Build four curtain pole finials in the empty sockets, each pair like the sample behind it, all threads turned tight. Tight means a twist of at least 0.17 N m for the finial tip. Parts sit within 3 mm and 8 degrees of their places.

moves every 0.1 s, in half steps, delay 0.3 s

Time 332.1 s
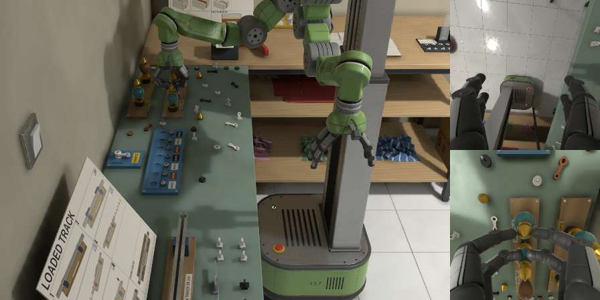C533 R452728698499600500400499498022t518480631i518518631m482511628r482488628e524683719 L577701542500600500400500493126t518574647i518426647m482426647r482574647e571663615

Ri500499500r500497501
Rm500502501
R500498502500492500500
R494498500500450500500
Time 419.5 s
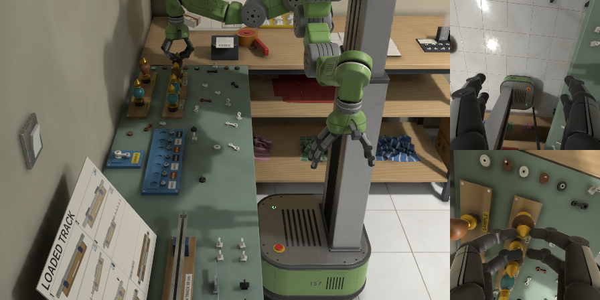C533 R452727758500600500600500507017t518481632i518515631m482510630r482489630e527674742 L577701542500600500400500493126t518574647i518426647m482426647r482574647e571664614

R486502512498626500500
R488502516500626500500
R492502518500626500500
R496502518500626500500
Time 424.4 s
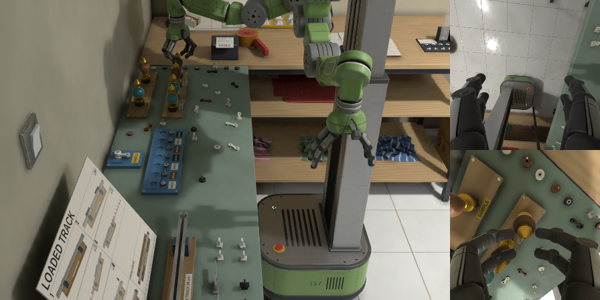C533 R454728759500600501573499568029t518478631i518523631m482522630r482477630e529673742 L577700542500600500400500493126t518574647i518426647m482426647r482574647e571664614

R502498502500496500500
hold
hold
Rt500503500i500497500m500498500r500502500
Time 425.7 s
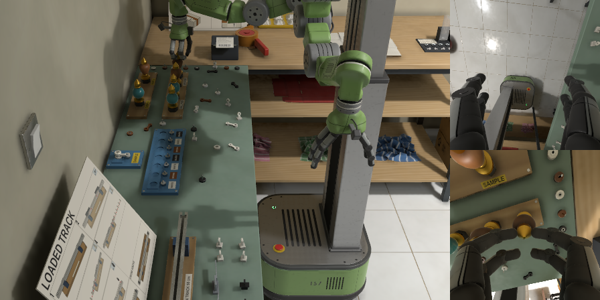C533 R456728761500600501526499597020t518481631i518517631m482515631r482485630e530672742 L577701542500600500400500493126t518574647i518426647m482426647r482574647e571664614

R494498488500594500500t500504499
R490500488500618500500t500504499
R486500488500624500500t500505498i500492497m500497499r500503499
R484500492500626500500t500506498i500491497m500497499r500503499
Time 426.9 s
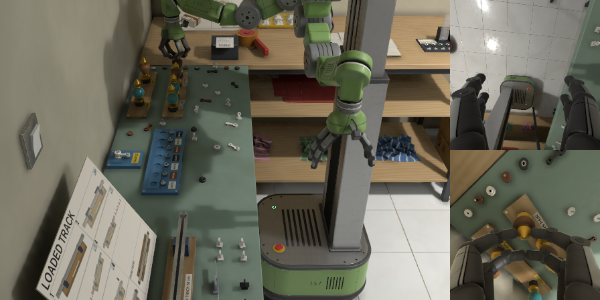C533 R449728759501600499576499434017t518483631i518516631m482508627r482493627e523675743 L577701542500600500400500493126t518574647i518426647m482426647r482574647e571664614

R502500520500626502500i500496499m500503501r500497501
R506502520500624500500
R510502518500624500500
R514500516500624500500t500503499i500494498m500499500r500501500
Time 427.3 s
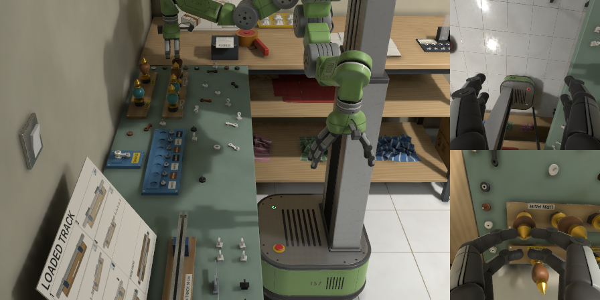C533 R447728763500600499484499401017t518483631i518516631m482512630r482489629e521677745 L577701542500600500400500493126t518574647i518426647m482426647r482574647e571664614

R516500514500624500500t500504498i500493497m500497499r500503499
R518502510500624500500t500505498i500492496m500497498r500504498
R520502506500624500500
R520500502500624500500i500493497m500499499r500501499
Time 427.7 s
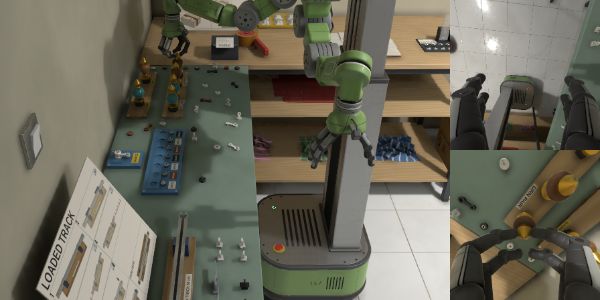C533 R449728766499600499413499451017t518482631i518516631m482512630r482489630e523679746 L577701542500600500400500493126t518574647i518426647m482426647r482574647e571664614

R520500498500616500500t500503499i500495498
R514500498500576500500t500501499i500498499
R506502500500530500500t500499500i500501500m500501501r500499501
Rt500498500m500502501r500498501
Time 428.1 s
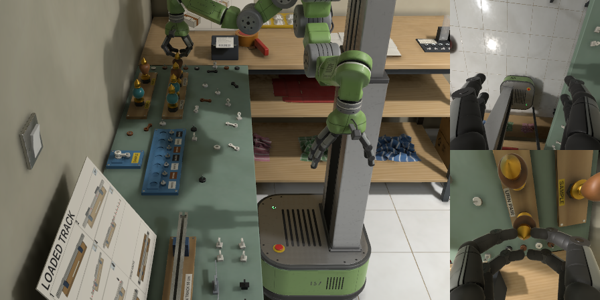C533 R453728766499600500406499535017t518483631i518516631m482510628r482491628e526682745 L577701542500600500400500493126t518574647i518426647m482426647r482574647e571664614

Rt500497500i500502500m500503500r500497500
Rt500497500i500503500m500504500r500496500
Rt500495500i500506500m500508500r500492500
R502498500500500500500t500497500i500507500m500509502r500490502
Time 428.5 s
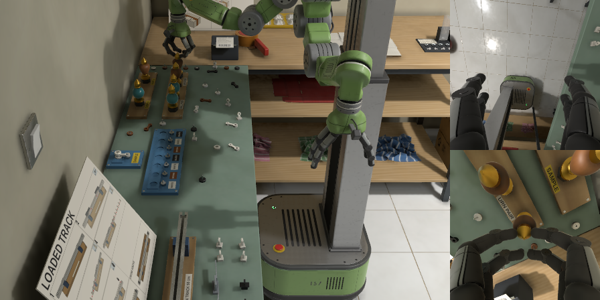C533 R453728766499600500412499548020t518481631i518517631m482511629r482490629e526683745 L577701542500600500400500493126t518574647i518426647m482426647r482574647e571664614

Ri500504500r500491502
Rm500505502
Rt500501500
hold
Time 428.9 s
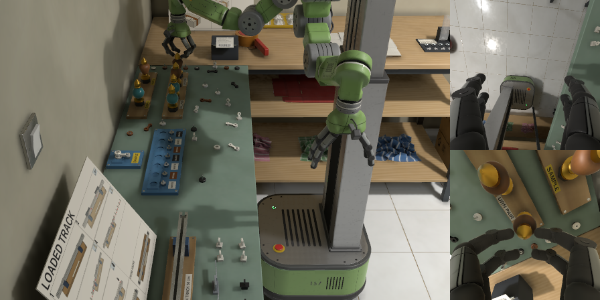C533 R453728766499600500412499548030t518477631i518523631m482520630r482481630e526683745 L577700542500600500400500493126t518574647i518426647m482426647r482574647e571664614

R500498502500492500500m500501500
R494498504500450500500r500499500
R488498504500404500500
R484500502500382500500
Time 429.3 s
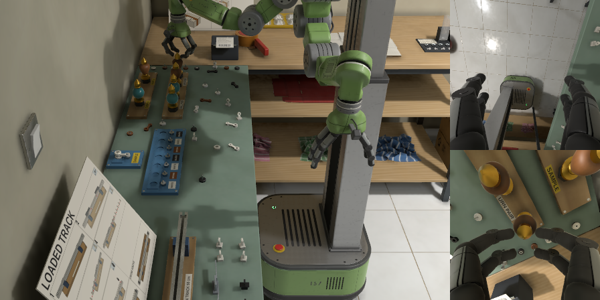C533 R453728766499600500412499547030t518477631i518523631m482522631r482478630e526683745 L577700542500600500400500493126t518574647i518426647m482426647r482574647e571664614

R482498500500376500500
R484500494500376500500
R486498490500374500500
R490500486500376500500
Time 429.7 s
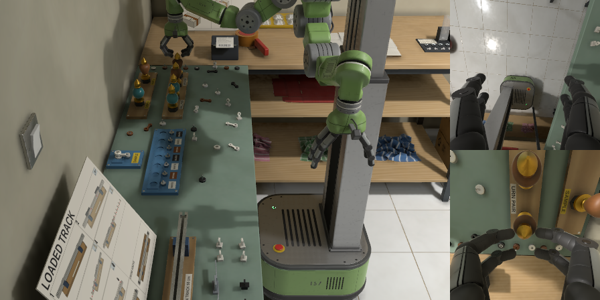C533 R450728767500600500404500471030t518478631i518523631m482523631r482477630e523680746 L577700542500600500400500493126t518574647i518426647m482426647r482574647e571664614

R492498486500376502500
R496500484498376500500
R500498482500376500500
R504498482500376500500
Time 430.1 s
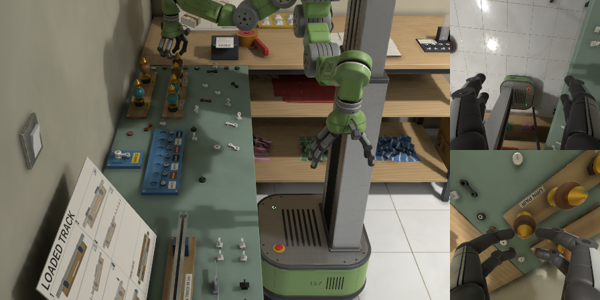C533 R447728764500600500463500407030t518478631i518523631m482523631r482477630e521677745 L577700542500600500400500493126t518574647i518426647m482426647r482574647e571664614

R508498482500374500500
R512498486500376500500
R516498488500376500500
R518500490500376500500
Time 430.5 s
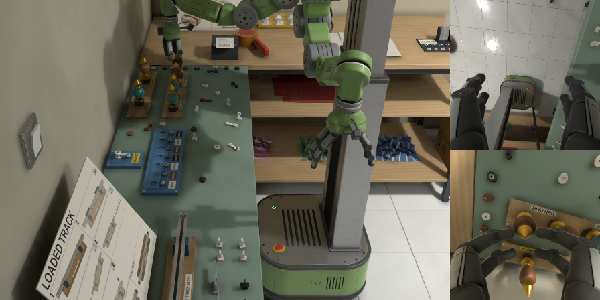C533 R447728760501600500550499413030t518478631i518523631m482523631r482477630e522676744 L577700542500600500400500493126t518574647i518426647m482426647r482574647e571664614

R520500494498374500500
R520500498498376500500
R520498504500376500500
R520500508500376500500
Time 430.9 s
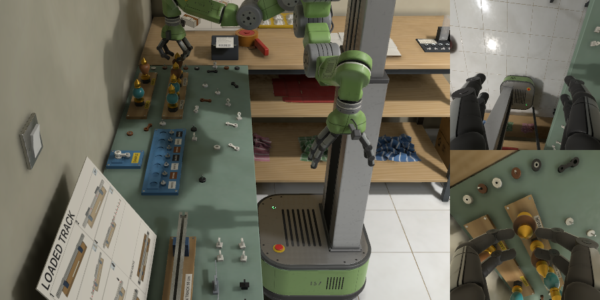C533 R451728758501600500599499485030t518478631i518523631m482523631r482477630e525675742 L577701542500600500400500493126t518574647i518426647m482426647r482574647e571664614

R518500512500374500500
R516500514500376500500
R512498516500384500500
R506498510500424500500
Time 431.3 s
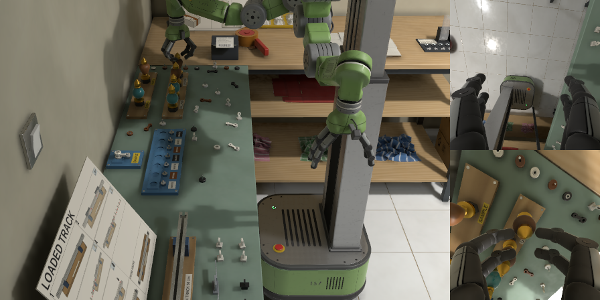C533 R454728759501600501581499559030t518478631i518523631m482523631r482477630e528674742 L577701542500600500400500493126t518574647i518426647m482426647r482574647e571664614

hold
R502498502
hold
Rt500503500i500497500m500497500r500503500
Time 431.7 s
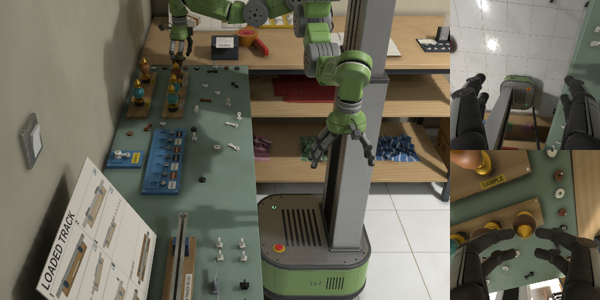C533 R456728761500600501526499597030t518478631i518523631m482523631r482477630e530673742 L577700542500600500400500493126t518574647i518426647m482426647r482574647e571664614

Rt500505500i500495500m500495500r500505500
Ri500495500m500495500
Rt500503500i500495500m500495500r500505500
Rt500498500i500495500m500495500r500505500
Rt500499499i500497498m500498499r500502499
